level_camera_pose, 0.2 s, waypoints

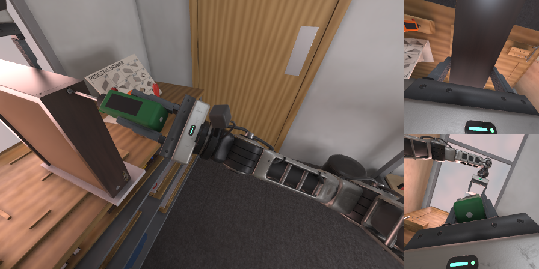R -119 143 227, -92 -36 17, 35 -53 77, 42. L -431 130 354, -3 100 2, -38 1 -93, 87. Base. Camera 541, 0 66 75, 100 0 0
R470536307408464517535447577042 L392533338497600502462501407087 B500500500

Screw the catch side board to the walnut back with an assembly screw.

R469535307409463518536450579032 L394532338500600504461504408066
